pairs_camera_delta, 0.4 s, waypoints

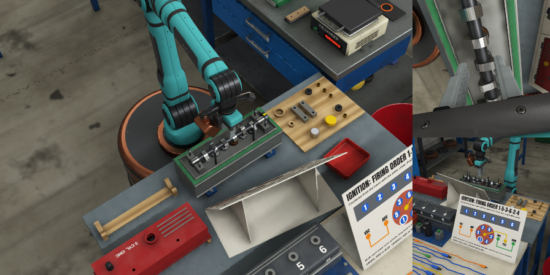R 71 -23 1700, 7 58 81, 57 64 -51, 34. Camera 1553, -7 -58 -81

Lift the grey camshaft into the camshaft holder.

position x=+4 y=+30 z=+43
